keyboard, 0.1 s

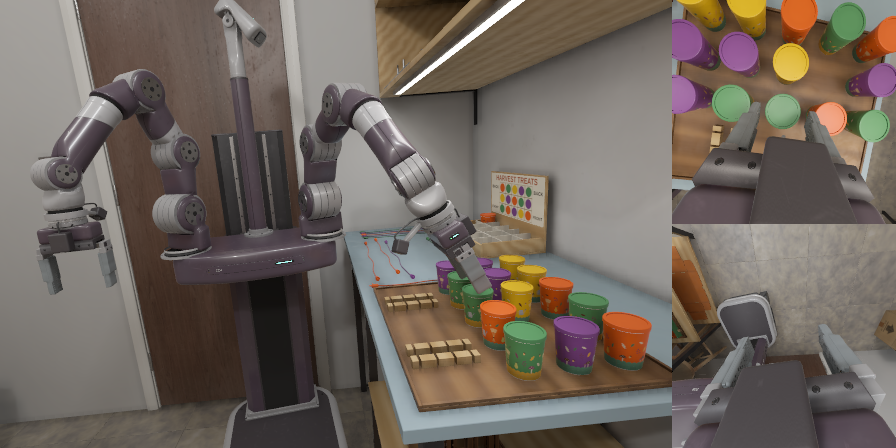R -542 218 676, 0 100 0, -99 0 -17, 94. L 237 247 619, 47 88 1, 4 0 -100, 65. Base. Camera 347, -2 20 98, 100 8 0

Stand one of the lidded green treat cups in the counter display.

L> a1 f7
